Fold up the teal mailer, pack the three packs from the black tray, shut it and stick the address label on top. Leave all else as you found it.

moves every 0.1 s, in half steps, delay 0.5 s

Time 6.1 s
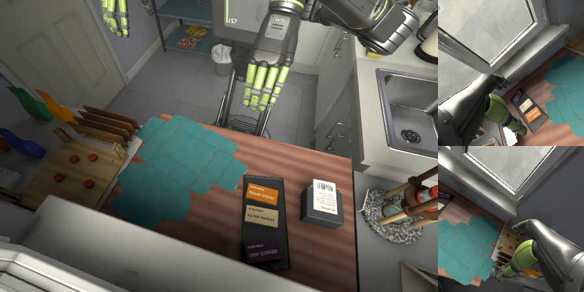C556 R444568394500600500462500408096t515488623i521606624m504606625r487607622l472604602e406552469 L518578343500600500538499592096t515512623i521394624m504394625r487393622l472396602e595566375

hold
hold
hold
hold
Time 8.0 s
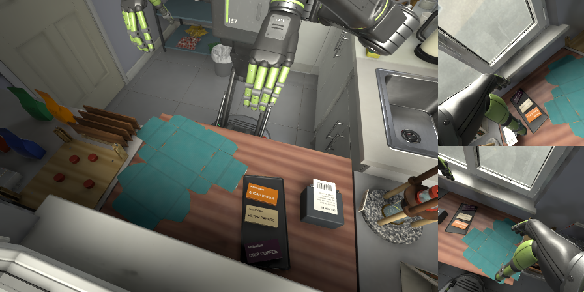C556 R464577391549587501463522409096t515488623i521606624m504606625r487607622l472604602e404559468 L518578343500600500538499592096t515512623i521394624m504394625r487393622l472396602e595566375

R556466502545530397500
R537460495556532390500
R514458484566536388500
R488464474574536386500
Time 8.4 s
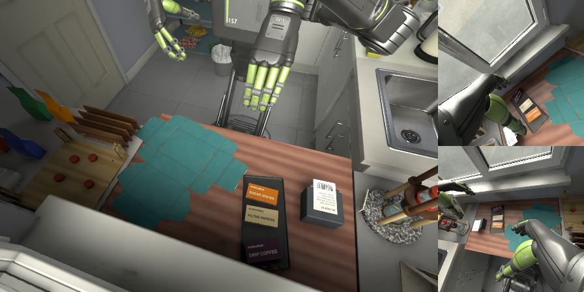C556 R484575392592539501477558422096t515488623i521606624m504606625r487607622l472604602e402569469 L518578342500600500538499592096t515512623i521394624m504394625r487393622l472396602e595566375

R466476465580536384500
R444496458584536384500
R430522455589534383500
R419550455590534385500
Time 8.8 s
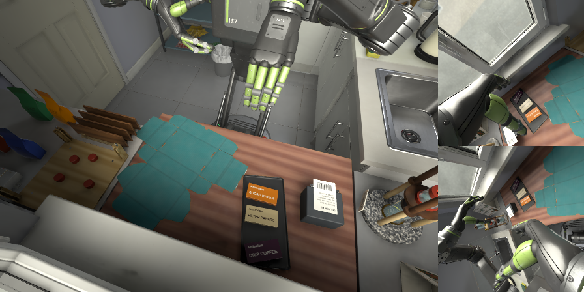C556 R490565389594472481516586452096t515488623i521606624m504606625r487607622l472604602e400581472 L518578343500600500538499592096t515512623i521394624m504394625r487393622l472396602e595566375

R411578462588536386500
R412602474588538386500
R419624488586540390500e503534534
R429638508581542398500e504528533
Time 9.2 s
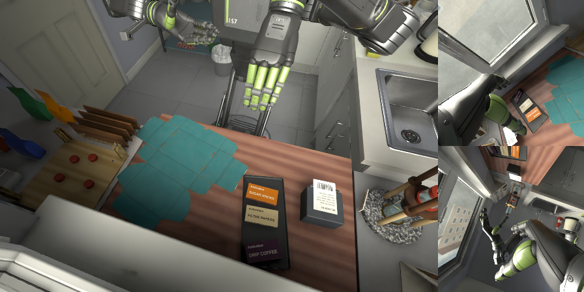C556 R476564378537440429579560490096t515488623i521606624m504606625r487607622l472604602e399591478 L518578343500600500538499592096t515512623i521394624m504394625r487393622l472396602e595566375

R441646526576546404500e504526533
R452646543573548410500
R466642558568548418500
R476632570564550430500
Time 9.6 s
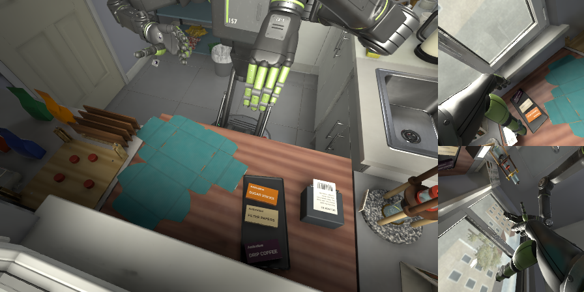C556 R455588371479495402597487480096t515488623i521606624m504606625r487607622l472604602e399599486 L518578343500600500538499592096t515512623i521394624m504394625r487393622l472396602e595566375

R488618577559548440500
R494604580555546448500
R499588579548542457500
R501572575542538466500
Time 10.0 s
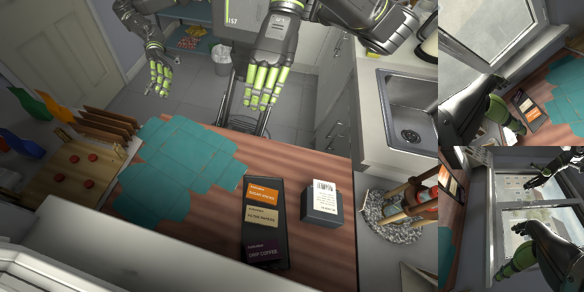C556 R443623380469564430558454433096t515488623i521606624m504606625r487607622l472604602e400604493 L518578343500600500538499592096t515512623i521394624m504394625r487393622l472396602e595566375

R506556568536532474500
R506542558530526480500
R505530544524520485500
R505518530515514490500
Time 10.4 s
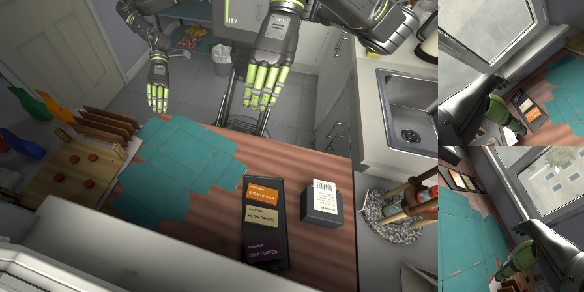C556 R442650401487596476509477403096t515488623i521606624m504606625r487607622l472604602e401605499 L518578343500600500538499592096t515512623i521394624m504394625r487393622l472396602e595566375

R504508517507508496500e504508502
hold
hold
hold
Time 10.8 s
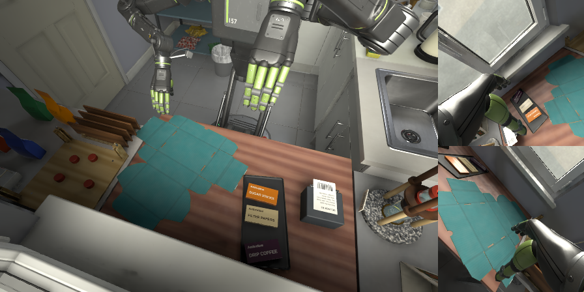C556 R443659413498600496490496401096t515488623i521606624m504606625r487607622l472604602e401605502 L518578343500600500538500592096t515512623i521394624m504394625r487393622l472396602e595566375

hold
hold
R504496502
hold
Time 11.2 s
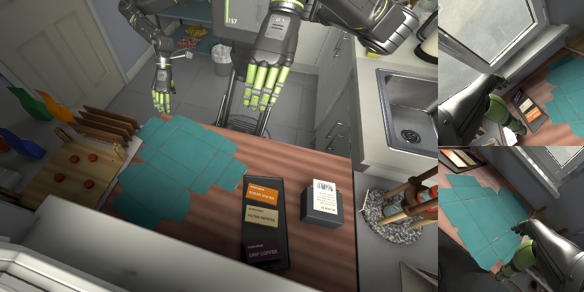C556 R444660415500600500487500401096t515488623i521606624m504606625r487607622l472604602e401606502 L518578343500600500538499592096t515512623i521394624m504394625r487393622l472396602e595566375

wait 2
Lt509495502i500496498m500499500
Lt540471500i502488494m500489498r500496499l500499499
Lt558440485i504472483m500473493r498485494l497496497
Lt546417465i505465474m500466486r497477489l493488491
Lt504415453i504472477m500473485r496474484l490483485
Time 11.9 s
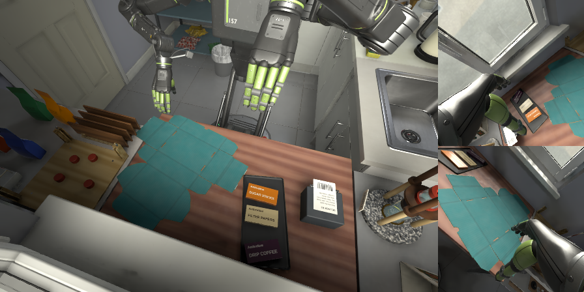C556 R444660415500600500487500401096t515488623i521606624m504606625r487607622l472604602e401606502 L518578343500600500538499592096t515512623i521394624m504394625r487393622l472396602e595566375

Lt481442466i502487487m500485489l491485485
Lm500490491r498490491
Li501497496m501493493r499492492
Lt494497500i501497496
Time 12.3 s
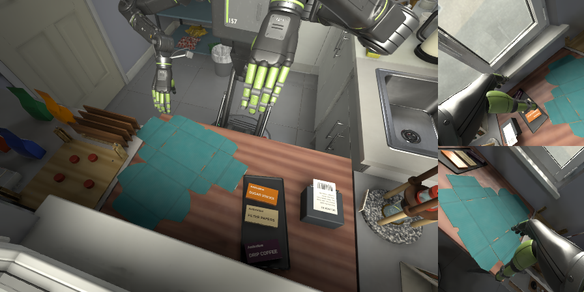C556 R444660415500600500487500401096t515488623i521606624m504606625r487607622l472604602e401606502 L518578343500600500538499592071t576455609i524370611m504367618r486378616l469393600e595566375

Rt509505502i500504498m500501500 Lt497499500m500498498
Rt540530500i501512494m500511498r500505499l500501500 Lt498499499
Rt558560485i504528483m500526493r498515494l497504497
Rt546583464i505535474m500534486r497523488l493512491
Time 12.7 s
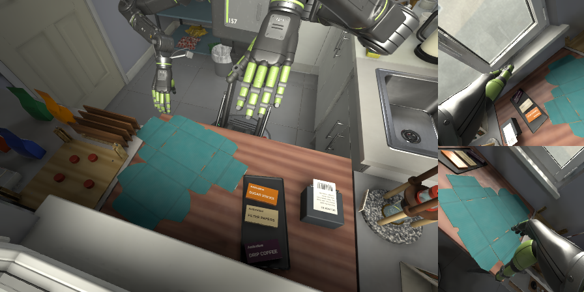C556 R444660415500600500487500401096t515488623i521606624m504606625r487607622l472604602e401606502 L518578343500600500538499592029t558398575i526359600m504349604r483359601l461380589e595566375

Rt504585453i505528477m500527485r496525484l490517485
Rt482558466i502513487m501516488l492513488
Rt479528483m501509491r498514488l495506493
Rt490508496i500503496m500506494r499508493l497503496
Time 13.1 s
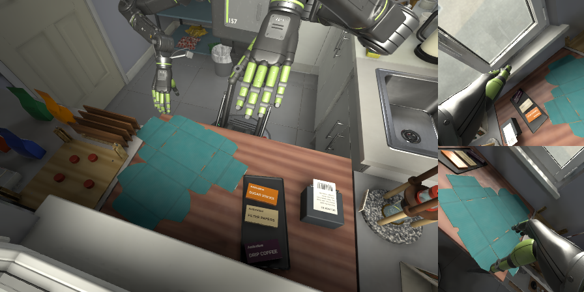C556 R444660415500600500487500401087t556516623i522617619m504620623r487613620l471604602e401606502 L518578343500600500538499592028t555396575i527359600m504347602r482355598l461380589e595566375

R501498502t495503499r499505495l498503496
R498516504i501503496l499504495 L502514506500502500500
R493540507m500502499 L500536514500506500500
R489566509t501500500 L499562520500510500500
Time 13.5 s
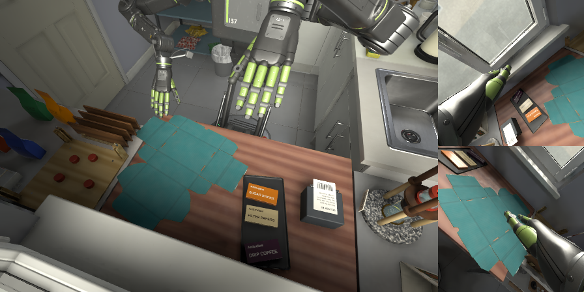C556 R444660415500600500487500401029t561601575i526641600m505648606r483640603l462619590e401606502 L518578343500600500538499592028t555396574i527359600m504347602r482355598l461380589e595566375

R485588510t501500500 L497580525500514500500
R485596510t499500500 L495592529500516500500
R489596509500500500500 L496594531501518502500
R494584506e508522502 L496596531501518502500e529546508
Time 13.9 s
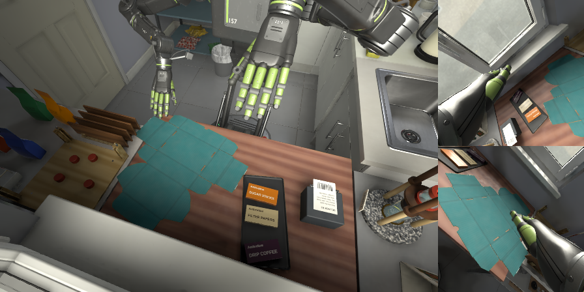C556 R443664416500600500487500401028t556604574i527641600m504653602r482645598l461620589e402607503 L518582344501600500540499592028t555396574i527359600m504347602r482355598l461380589e596568375

R499572503e516534495 L496596531500516500500e524542508
R499554498 L496594531500516500500e523544509
R501540502 L496596531501516502500
R501518502 L495594529499516503500
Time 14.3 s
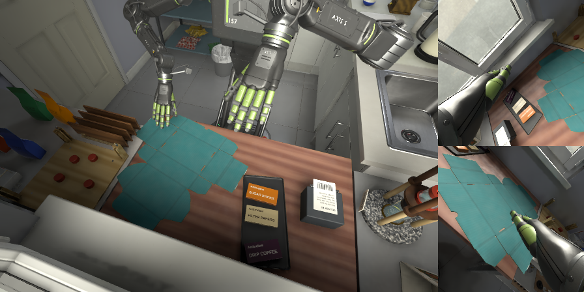C556 R440687418500600500487500401029t556604574i527641600m504654602r482645598l461620589e405613506 L517604350500600500552499585028t555396574i527359600m504347602r482355598l461380588e601579375

R503506501 L495596529500516500500
L496596531500516500500
L496596531500518500500
Rm501499501 L495596529500518500500e506540513
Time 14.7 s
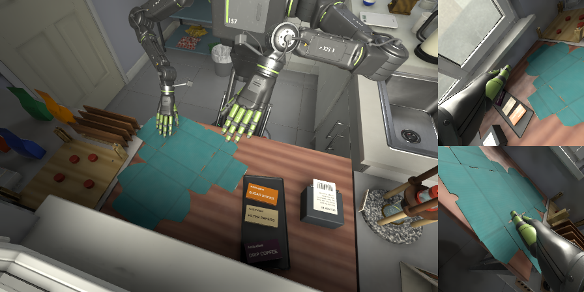C556 R439698418500600500487500401029t556604574i527641600m504654602r482645598l461620589e408619505 L515622356500600500561499579028t555396574i527359600m504347602r482355598l461379588e606589378

L495596529500516500500e503538512
R501500502 L496594531499516503500e500540514
Rm501499500 L496596531499516503500e500540514
Ri500501498 L497596528500516500500e495542515
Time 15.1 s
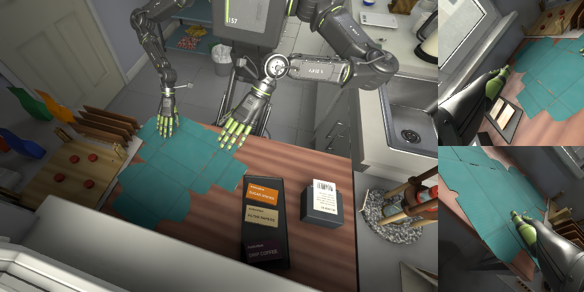C556 R440699418500600499487499401029t556604574i527641600m504654601r482645598l461620589e408620505 L514644362500600500571499571028t555396574i527359600m504347602r482355598l461379588e608599380

Ri500500499m501498501 L496594527500514500500e491544515
Ri500502498 L495590522498512501500
Ri500503497m501500500 L499586517498508501500
Ri500503496m500501500 L501576509
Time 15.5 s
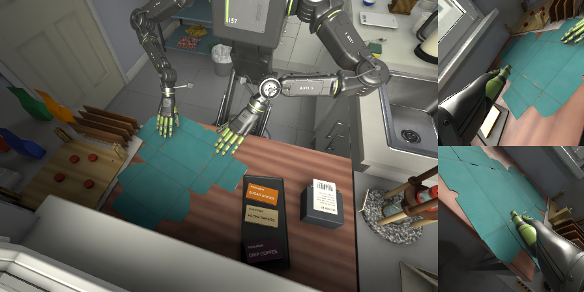C556 R440699418500600499487499401029t556604574i527641600m504654600r482645598l461620588e408620505 L513668369500600500580500560028t555396574i527359600m504347602r482355598l461379588e609608383

Ri500503496 L502562503
Ri500502497m500499502 L501546502
Ri500502498m500496504 L501534502500500500500
Rm500496505 L503520501l500498497
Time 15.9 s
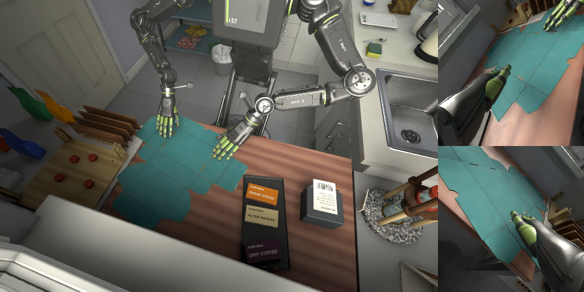C556 R440699418500600499487499401029t556604574i527642599m505654600r482645598l461621588e408620505 L512686372500600500584500554028t555396574i527359600m504347602r482355598l461379588e606617387

L503508501i500499498
Ri500502497m500497504 L503504501502500499500i500498497
Lm500503503l499498497
Ri500500499
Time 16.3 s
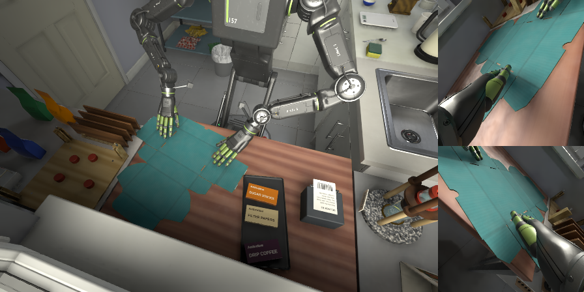C556 R440699418500600499487499401030t556604574i526643598m505655600r482645598l461621588e408620505 L512697373500600500584500554029t555396574i527359600m504346601r482355598l461379588e604623389

R500502512502494499500i500499502 L506502513502496496500i500498496m501503504
R502506525502488499500 L512502530502494496500i500498496
R505508537503482501500 L517502544502492496500i500498496e512510511
R509504544503478501500 L518502550502490496500i500498495m501505505e511512514
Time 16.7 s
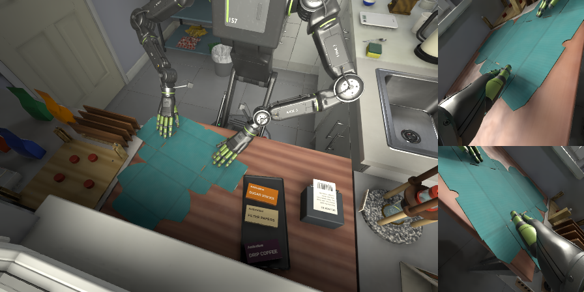C556 R440699418500600499487499401031t556604574i527645595m504654601r482645598l461621588e408620505 L512698372498600499584502554030t555396574i527358599m504345600r482355598l461379588e605623390

R513502542502478499500m502494507 L518502550503488498500i501498495m501505506e512514518
R518502536502480499500m502493507 L519500547503490498500i501499497m501506507
R518502524503488501500 L519502547502490496500i500500501m501506507
Rm503493507 L520502549502490496500i500502504m501506507
